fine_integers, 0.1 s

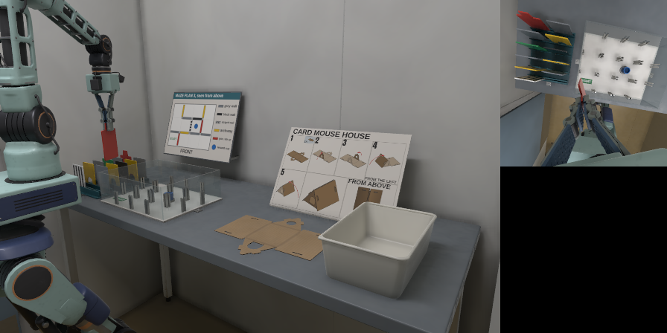R 339 124 289, 0 0 -100, 43 -90 0, 3. Base. Camera -366 -1081 427, 77 60 -23, 61 -79 -2
33904,12369,28861,30609,6991,69,289,0,0,0

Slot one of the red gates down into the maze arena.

34167,10308,28726,31086,4456,79,0,10,-11,0
